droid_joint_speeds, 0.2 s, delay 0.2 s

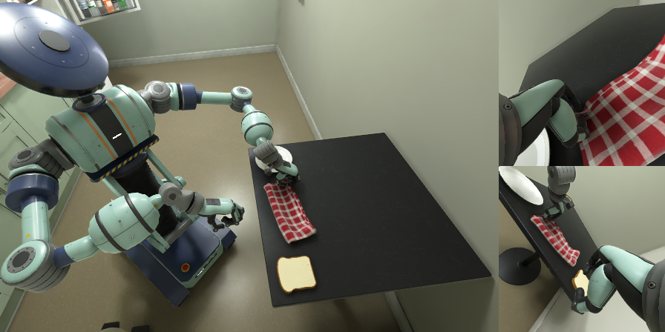R joints 89 26 -86 103 53 -58 23, 592 32 151, 37 -8 -93, 52 84 14, 18, tips 17 24 107, 17 70 108, 6 44 75, -10 40 66. L joints 64 57 -73 99 41 -81 90, 595 369 1, 2 -10 -100, -71 -71 6, 1, tips 17 -33 105, 19 -54 106, 7 -44 67, -10 -41 59. Torso joints 262. Camera 884 -186 826, -44 50 -75, 78 62 -5

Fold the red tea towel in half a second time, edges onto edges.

[0.00, 0.00, 0.00, 0.00, 0.00, 0.00, 0.00, 0.81, 0.000, 0.000, 0.000, 0.000, 0.000, 0.000, 0.000, 0.000, 0.000, 0.000, 0.000, 0.000, 0.01, 0.01, 0.01, 0.01, 0.01, -0.02, -0.01, 1.00, 0.002, -0.015, -0.005, 0.002, 0.014, -0.009, 0.000, 0.000, 0.000, 0.000, -0.002, -0.005, 0.000]
